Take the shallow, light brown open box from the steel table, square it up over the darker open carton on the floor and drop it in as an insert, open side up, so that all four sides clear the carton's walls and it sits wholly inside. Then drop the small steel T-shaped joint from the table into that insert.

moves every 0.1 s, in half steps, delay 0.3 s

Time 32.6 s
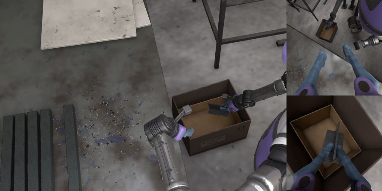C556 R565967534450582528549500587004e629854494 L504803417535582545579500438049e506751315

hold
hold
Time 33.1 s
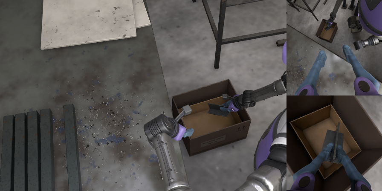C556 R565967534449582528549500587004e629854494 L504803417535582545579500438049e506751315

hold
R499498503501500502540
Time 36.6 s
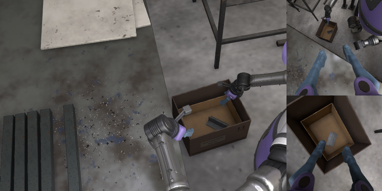C556 R566944534468593518549500587050e650853502 L504803417535582545579500438049e506751315

done
